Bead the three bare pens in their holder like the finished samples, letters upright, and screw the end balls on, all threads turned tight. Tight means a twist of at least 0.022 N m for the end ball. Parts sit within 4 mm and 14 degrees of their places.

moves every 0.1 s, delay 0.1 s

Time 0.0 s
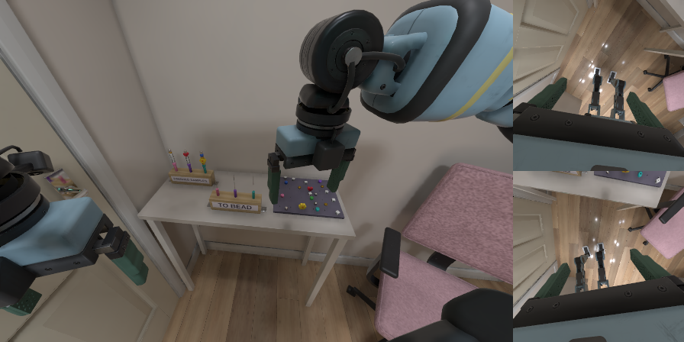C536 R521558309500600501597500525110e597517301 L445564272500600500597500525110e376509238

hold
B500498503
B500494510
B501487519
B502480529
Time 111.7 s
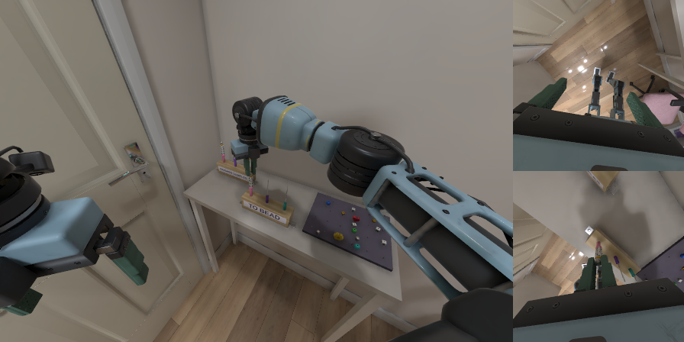C537 R495592372501600501597499523011e546543315 L446563273500600500597500525110e377508239

R500500500500550500500
R500500500500549500500
R500500500500549500500
R500500500500550500500
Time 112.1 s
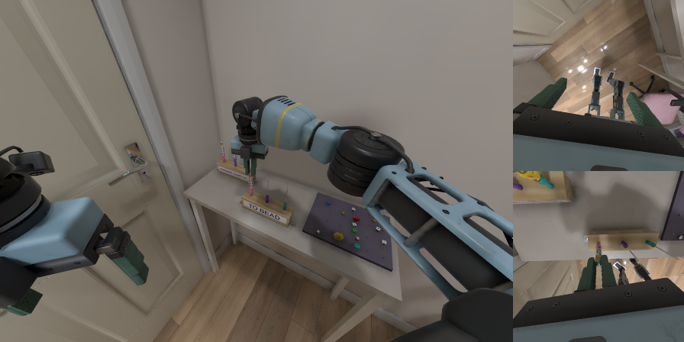C537 R495592372501600501587500451011e546543315 L446563273500600500597500525110e377508239

R500500500500540500500
R500500500501519500500
hold
hold
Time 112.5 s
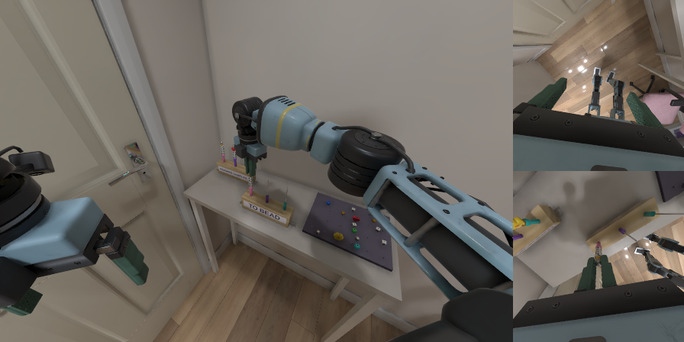C537 R496592372501600501564501424011e547543315 L446563273500600500597500525110e377508239

R500500500500512500500
R500500500500524500500
R499500500500529501500e500496500
R500500500500529501500
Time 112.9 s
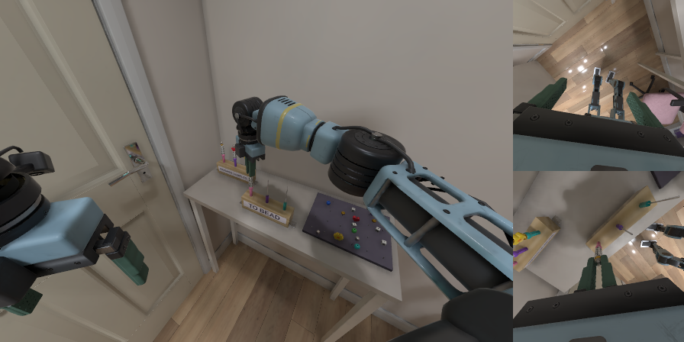C537 R495592372501600501540501408011e547542315 L446563273500600500597500525110e377508239

R500500500500526500500
R500500500500523500500
R499500500500520500500
R500500501500515500500
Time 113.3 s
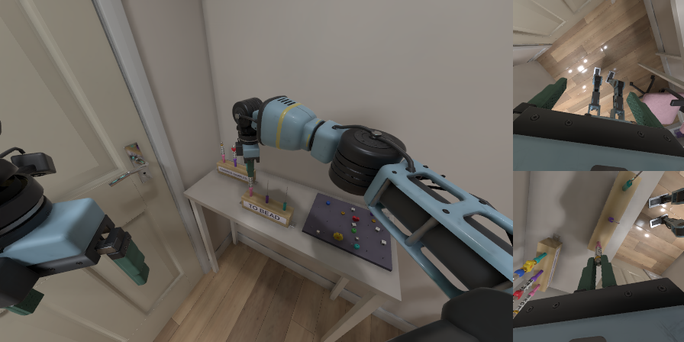C537 R495593372500600501506501400011e547542315 L446564273500600500597500525110e377508239

R500500500500509500500
R500500500
hold
hold
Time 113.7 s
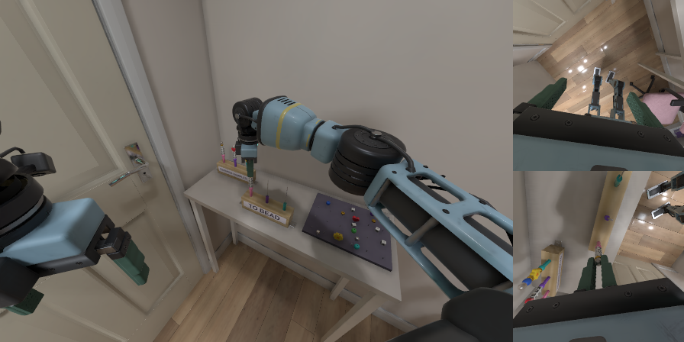C537 R495593372500600501498501400011e547542315 L446564273500600500597500525110e377508239

R500500500500500500513
hold
hold
hold
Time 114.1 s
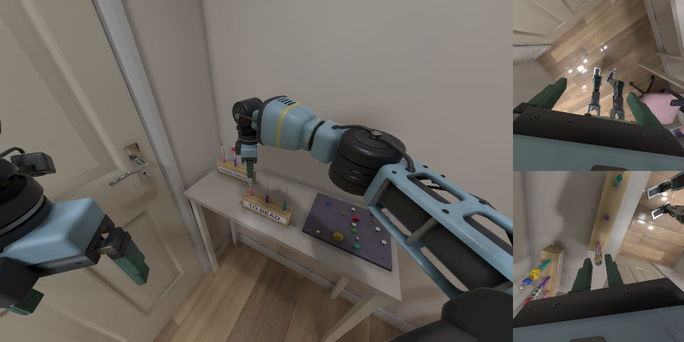C537 R495593372500600501498501400024e547542315 L446564273500600500597500525110e377508239

R500495500
R500486500
R506479500500499500500
R517479498500497499500
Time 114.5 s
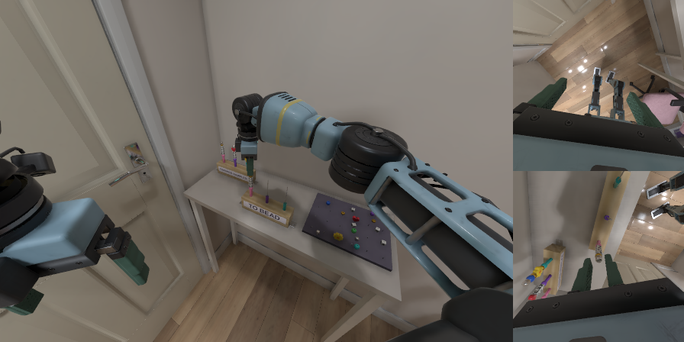C537 R496588372500600501499501400024e547540315 L446564273500600500597500525110e377508239

R531488497500496499500
R543502495500495499500
R550512494500494499500
R552515494500493499500
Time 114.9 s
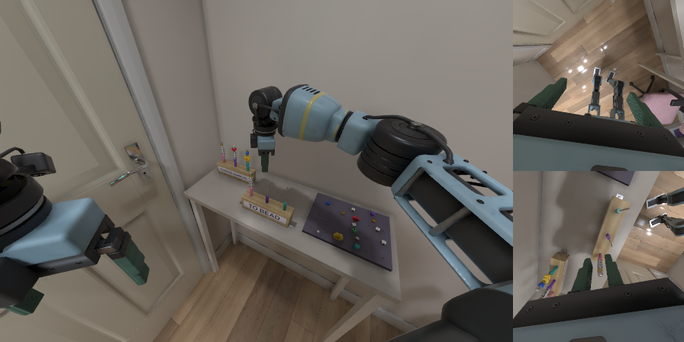C537 R513587370502600502506502400024e567539316 L446564273500600500597500525110e377508239

R552515494499493499500
R552516493499493498500
R552516494500493498500
R552515494500493499500
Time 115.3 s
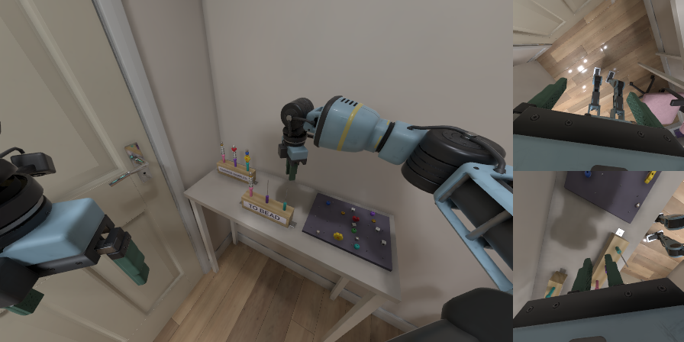C537 R536594367504600502517501401024e588543312 L446564273500600500597500525110e377508239

R552515494500493499500
R552515494500493498500
R552515494500493498500
R551515494500494499500
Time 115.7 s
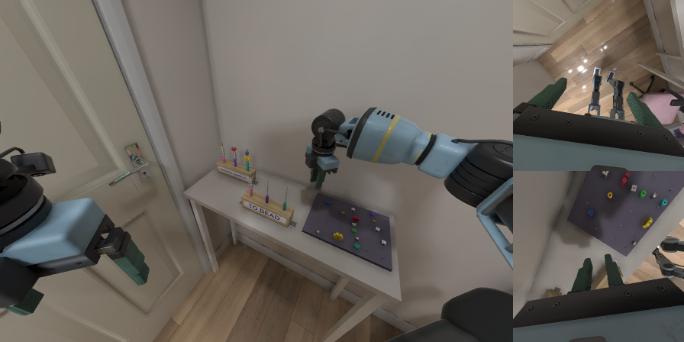C537 R558600364506600503527501404024e605546305 L446564273500600500597500525110e377508239

R552516494500494499500e533503478
R552515495500493499500e530501478
R551514495500493498500
R551515494501493498500
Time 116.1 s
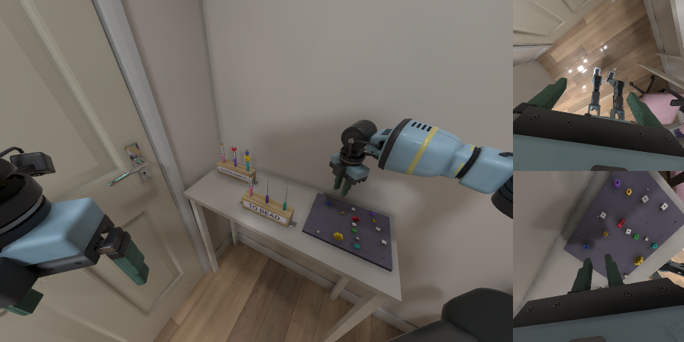C537 R580607362508600503537500407024e618547295 L446564273500600500597500525110e377508239

R552515494501493499500
R551515494501494499500
R547514495500494499500
R539513496500494499500
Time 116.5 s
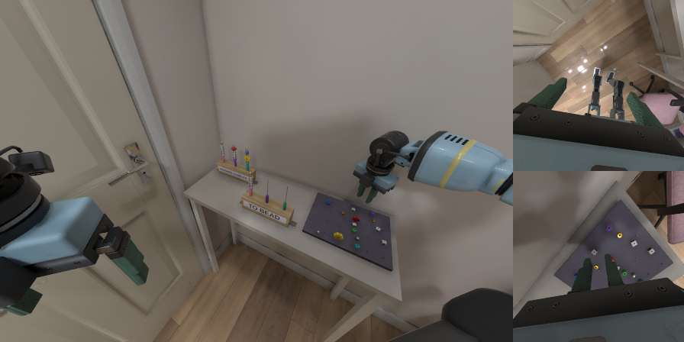C537 R602613359509599505546500411024e628549286 L446563273500600500597500525110e377508239

R529514497501495499500
R520516498
R512518499
R507518499
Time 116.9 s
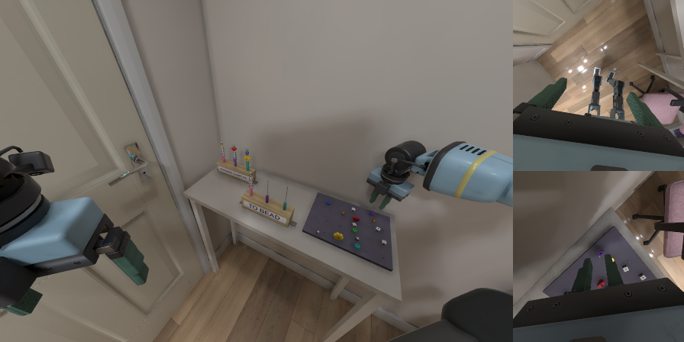C537 R612620358509599506550501413024e630551282 L446563273500600500597500525110e377508239

R503514499
R501506500
hold
hold
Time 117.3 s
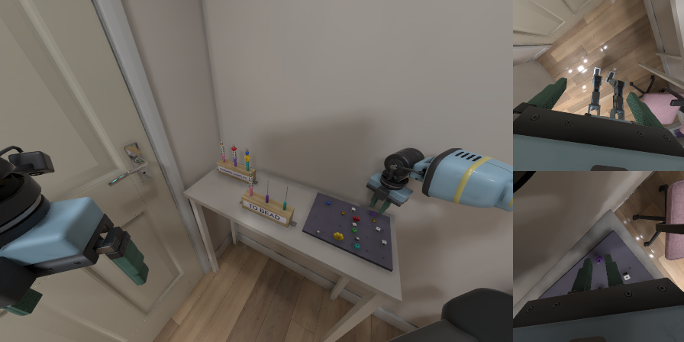C537 R613623357510599506550501413024e630552282 L446563273500600500597500525110e377508239

R499507500
R499514500
R500516500
R500514500
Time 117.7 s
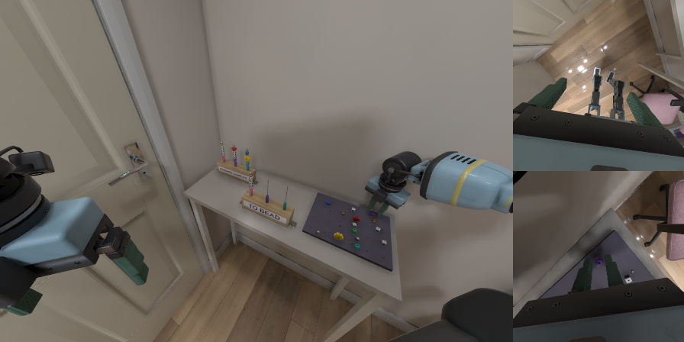C537 R613628357510599506550501413024e629554283 L446563273500600500597500525110e377508239

R500509500
hold
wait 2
R500499500500500500494
hold
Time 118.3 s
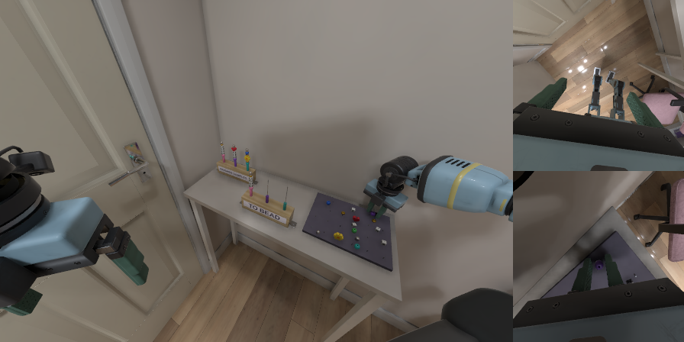C537 R613630357510599506550501413024e629554283 L446563273500600500597500525110e377508239

R500500500500500500494
hold
R500500500500500500495
hold
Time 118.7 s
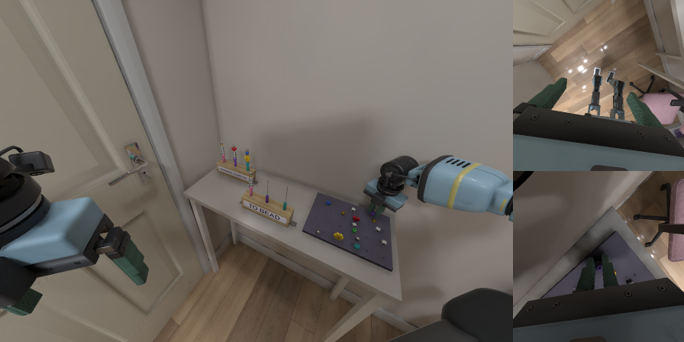C537 R613630357510599506550501413014e629554283 L446563273500600500597500525110e377508239

hold
hold
R500495500
R499486500e501493500
R494478500500499500500
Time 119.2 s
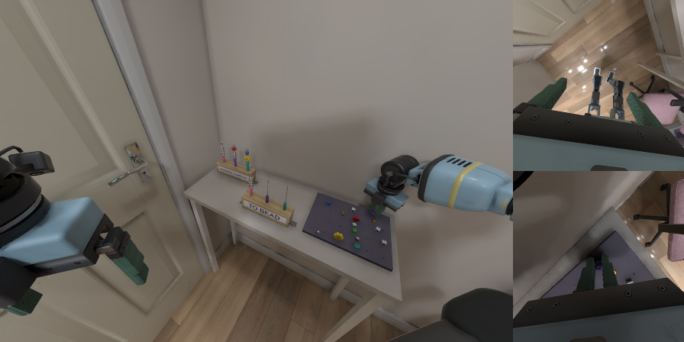C537 R612627357510599506550501413013e629553283 L446563273500600500597500525110e377508239

R485473501500498500500
R473474502499496499500
R460478503499493499500
R452481503500492500500
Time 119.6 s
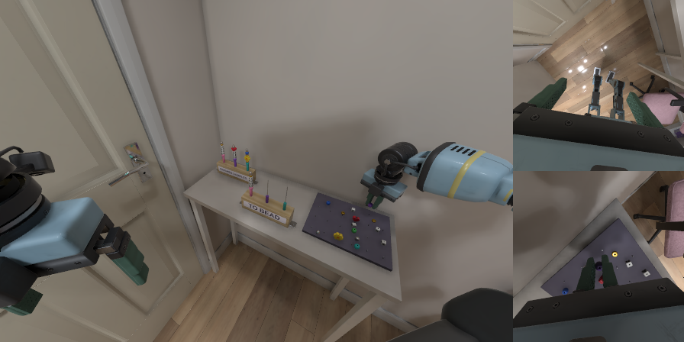C537 R601617359510599507555500417013e627550286 L446563273500600500597500525110e377508239

R450483502500492500500
R450482503500492500500
R450482503500492500500e479492521
R451482503500493501500e478491520
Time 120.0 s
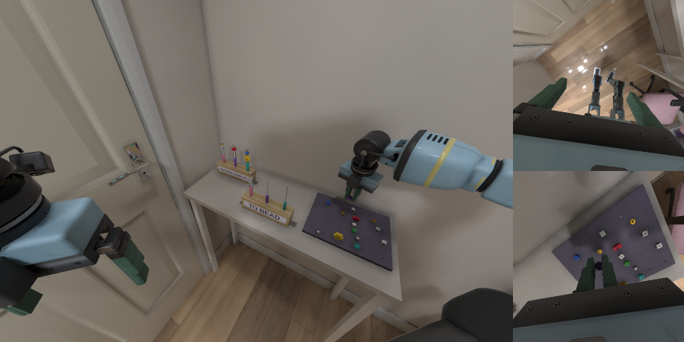C537 R580609360509599508565500424013e620548294 L446563273500600500597500525110e377508239

R450482503500492501500e475492521
R450482503500492500500
R451483503500492500500
R450482503500492500500
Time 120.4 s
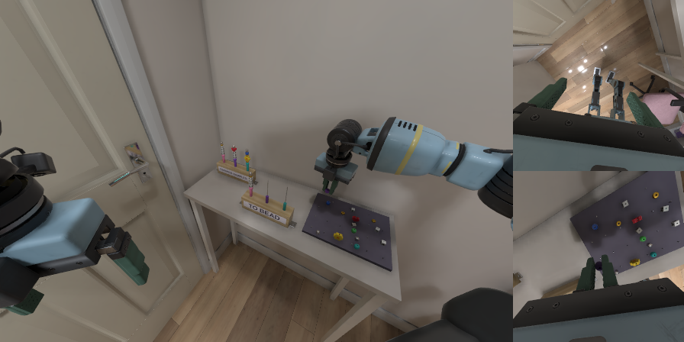C537 R558601362508599509573500432013e609545303 L446564273500600500597500525110e377508239

R450482503500492500500
R450482503500492500500
R451482503500492500500
R450482503500492500500
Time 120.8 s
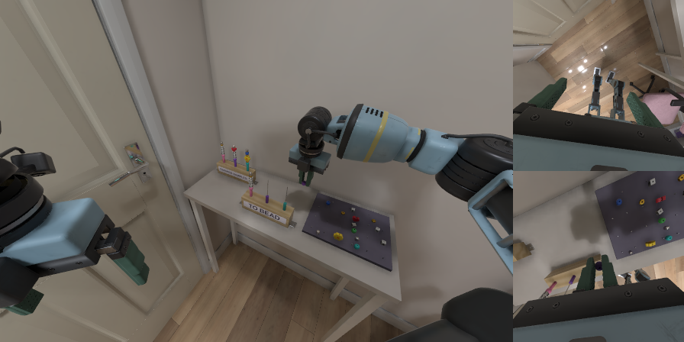C537 R537594363507599510581500441013e593543311 L446564273500600500597500525110e377508239

R450482503500492501500e459487512
R452484503500493501500e460488509
R455487502500493500500
R465496502501494500500
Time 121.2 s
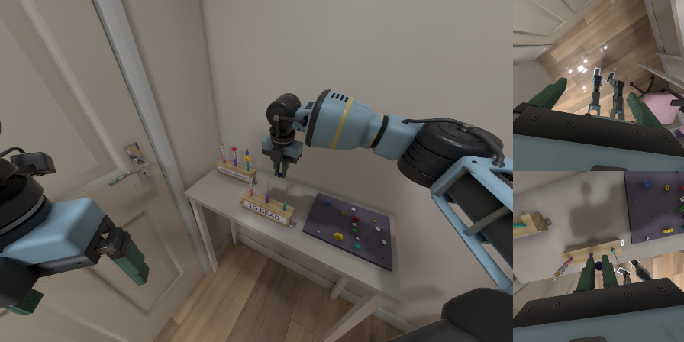C537 R516587364506599510587500451013e575538315 L446564273500600500597500525110e377508239

R482507501
R496512501
hold
R500501500
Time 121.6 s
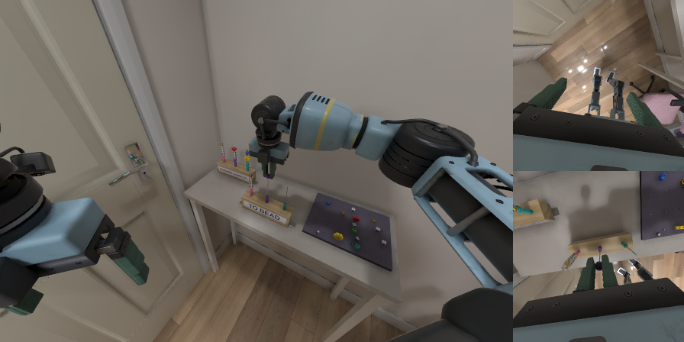C537 R511589365505599511588501453013e572539316 L446563273500600500597500525110e377508239

hold
hold
hold
R501501500
R501503500499500500500
